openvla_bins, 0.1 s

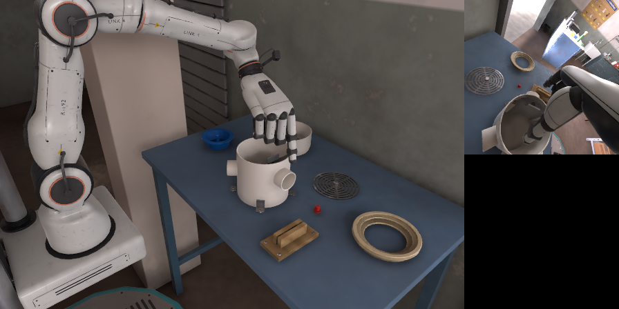R 113 -26 948, 2 86 52, 53 43 -73, 96, tips 22 -14 176, 22 146 177, 9 62 106, -14 58 93, -31 55 84. Base. Camera 664, -2 -85 -53

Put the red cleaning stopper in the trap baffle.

131 127 125 127 120 122 147 128 131 128 128 125 128 128 128 128 128 128 128 128 128 128 128 128 128
